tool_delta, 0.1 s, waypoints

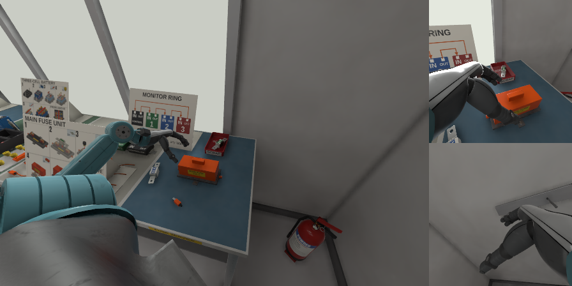R 543 204 37, 36 44 82, 91 1 -40, 96, tips 15 -12 123, 21 106 124, 4 106 125. L -136 405 467, 63 76 -15, -25 1 -97, 86, tips 16 4 124, 21 -97 126, 4 -98 126. Base. Head 44 38. Camera 562, 0 61 79, 100 0 0

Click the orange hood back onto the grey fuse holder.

R500500500 L497509486500501500499t500500500i500500500m500499500 B500500500 E496500
